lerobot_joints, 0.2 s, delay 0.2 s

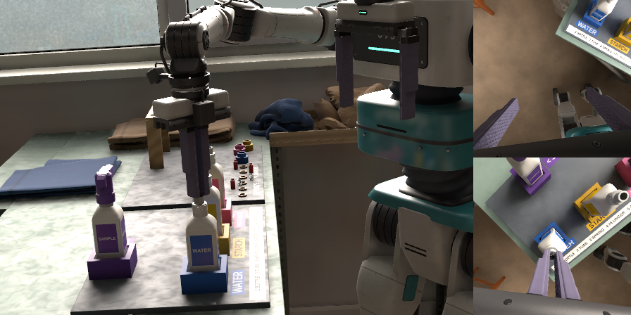R joints 101 0 -102 46 106 -89 -50, 582 -24 192, 0 0 -100, -100 -8 0, 10. L joints 134 46 -105 113 -55 95 -115, 361 187 333, 0 0 -100, 0 -100 0, 128. Torso joints 392. Base. Camera 1236 1092 610, -53 -80 -27, -82 57 -6
{"right_j1.pos": 100.8, "right_j2.pos": 0.2, "right_j3.pos": -102.0, "right_j4.pos": 46.2, "right_j5.pos": 106.0, "right_j6.pos": -88.9, "right_j7.pos": -49.7, "right_grip.pos": 8, "left_j1.pos": 134.3, "left_j2.pos": 45.7, "left_j3.pos": -104.8, "left_j4.pos": 112.8, "left_j5.pos": -55.4, "left_j6.pos": 95.0, "left_j7.pos": -115.3, "left_grip.pos": 100, "t1.pos": 392.4, "forward.pos": 0.0, "left.pos": 0.0, "turn_left.pos": 0.0}

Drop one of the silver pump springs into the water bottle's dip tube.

{"right_j1.pos": 100.8, "right_j2.pos": 0.2, "right_j3.pos": -101.9, "right_j4.pos": 46.2, "right_j5.pos": 106.0, "right_j6.pos": -88.9, "right_j7.pos": -49.7, "right_grip.pos": 17, "left_j1.pos": 134.3, "left_j2.pos": 45.7, "left_j3.pos": -104.8, "left_j4.pos": 112.8, "left_j5.pos": -55.4, "left_j6.pos": 95.0, "left_j7.pos": -115.3, "left_grip.pos": 100, "t1.pos": 392.4, "forward.pos": -0.1, "left.pos": 0.0, "turn_left.pos": 0.0}
